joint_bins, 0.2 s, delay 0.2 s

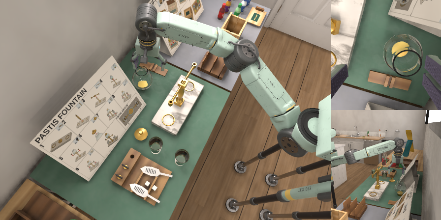R joints 37 107 -81 52 -80 109 -82, 850 -107 197, -2 1 -100, 98 17 -2, 102. Torso joints 618. Base. Camera 625 422 961, 11 -42 -90, -94 -34 4

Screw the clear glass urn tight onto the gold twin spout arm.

121 126 125 116 125 126 119 255 128 128 128 128
